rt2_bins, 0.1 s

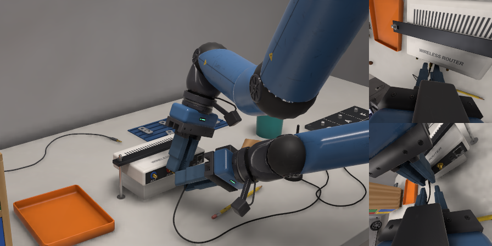R 512 115 61, 79 41 -45, 4 -76 -64, 22. L 547 108 79, -2 38 -92, 3 -92 -38, 16. Camera -246 748 611, 71 -59 -39, -63 -78 3

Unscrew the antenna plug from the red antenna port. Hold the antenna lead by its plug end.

0 128 128 128 128 128 128 194 128 129 125 128 128 128 212
